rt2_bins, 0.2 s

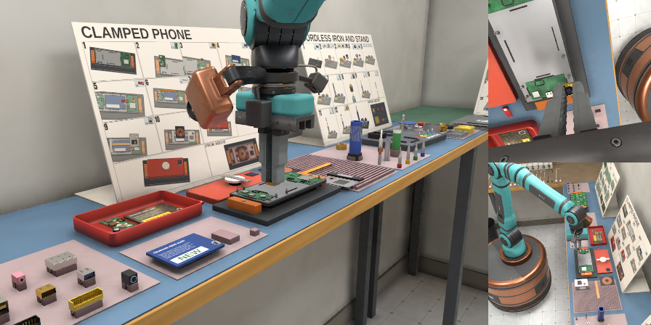R 461 -505 65, 0 0 -100, -97 22 0, 9. Camera 179 99 248, 47 -85 -24, -88 -48 -1

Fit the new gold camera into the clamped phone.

0 134 93 128 128 128 128 236
